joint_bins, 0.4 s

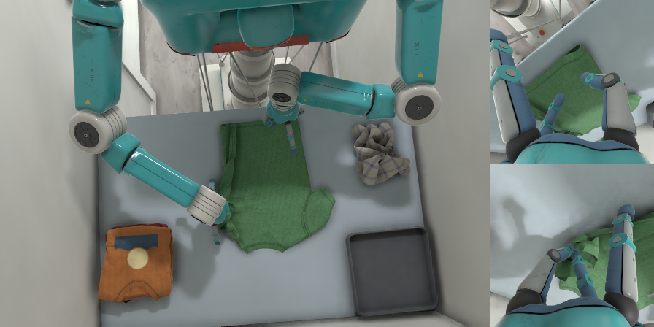R joints 46 27 -58 79 51 -83 -37, 470 -156 833, 4 1 -100, 0 100 1, 0, tips 0 -5 125, 82 0 119, 0 4 127, -85 0 117. L joints 49 19 -85 119 40 -100 26, 247 56 869, 17 6 -98, -18 98 3, 38, tips 0 26 123, 96 0 108, 0 -26 123, -96 0 108. Torso joints 553. Base. Camera 493 -74 1932, -13 1 -99, 10 99 0

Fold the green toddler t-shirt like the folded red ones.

129 129 129 130 129 126 129 1 128 128 128 128 128 128 128 128 128 133 128 131 128 128 128 128 128 128 128 77 128 128 128 128 128 128 128 128 128 128 128 128 128 128 128 128
